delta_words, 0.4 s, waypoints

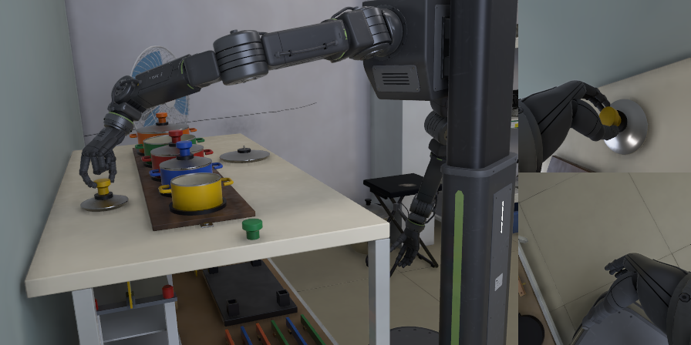R 426 736 1682, -70 64 -33, 40 73 55, 81, tips 13 -10 103, 18 89 104, 3 90 105, -11 90 102, -24 88 86. L -365 269 1113, 0 100 1, 68 -1 74, 34, tips 13 -15 105, 20 -62 105, 6 -61 105, -8 -34 55, -18 -33 50. Base. Camera 1177, -1 24 97, 100 6 0

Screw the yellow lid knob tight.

R right 0 tipaway 0i500500500r500500500 L right 2 ccw 8 close 18t501487498i500506500m500507499r500500499l500500499 B500500500
